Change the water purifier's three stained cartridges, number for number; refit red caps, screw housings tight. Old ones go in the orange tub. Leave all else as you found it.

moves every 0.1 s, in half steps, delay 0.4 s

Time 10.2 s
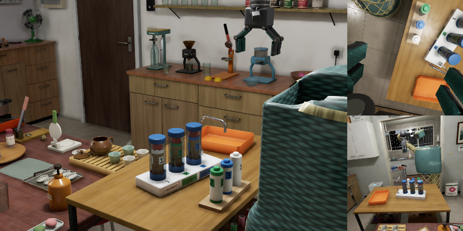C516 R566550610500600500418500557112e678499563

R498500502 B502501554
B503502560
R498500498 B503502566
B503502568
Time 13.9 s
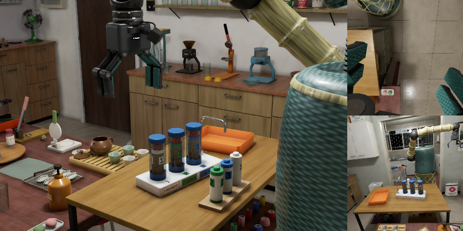C516 R476551485500600500423500437112e551499579

R504546596500592500500e555470531
R504546595500590500500e553470522
R506546595500590500500e552470516
R508546595500590500500e549470510
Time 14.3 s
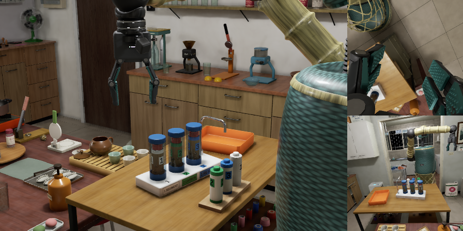C516 R477558499500600500400500495073e561493585

R508546597500592500500e544472504
R506544595502590500500e530492522
R504546595502590498500e525500527
R504548596500592498500e522500523
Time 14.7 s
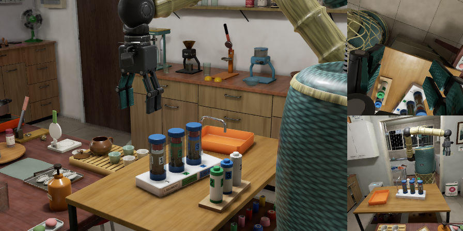C516 R478568521500600500420500560073e573486591

R506546597500592500500e521502529
R506546595502590500500e519498520
R506546595502590500500e515506525
R506548595502592500500e512506521
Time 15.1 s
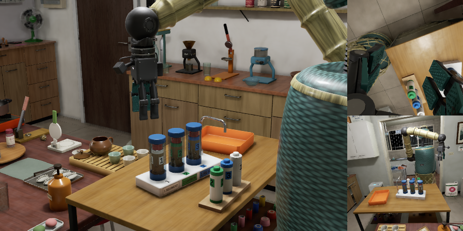C516 R479579542500600500477500597073e580483595

R506548597502592498500e510508520
R506546597502590498500e506508520
R506546595502590500500e505514525
R504546596502592500500e503514525
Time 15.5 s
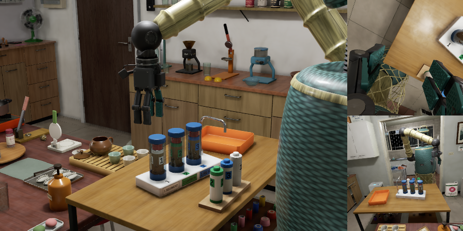C516 R480589563500600499545501589073e585484601

R506546597500590500500e501518527
R506546595502590500500e499518524
R506548593502590500500e497522526
R505544591502590500500e495522526
